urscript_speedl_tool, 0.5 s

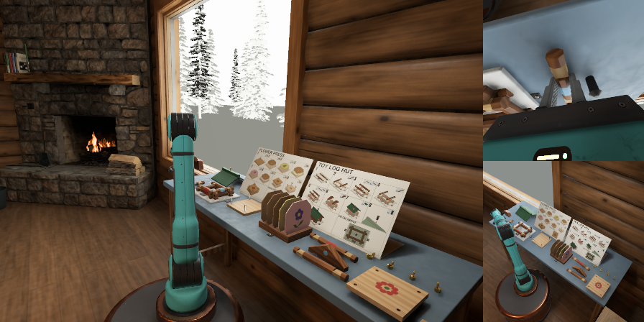R -312 521 1675, 26 94 21, -62 0 79, 23. Base. Camera 540, 1 21 98, 100 -3 0

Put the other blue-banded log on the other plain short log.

speedl(in_tool([-0.065, -0.163, -0.107, 0.01, 0.01, 0.04]), a=5)
rq_move(255)
set_base([0.000, 0.000, 0.000])
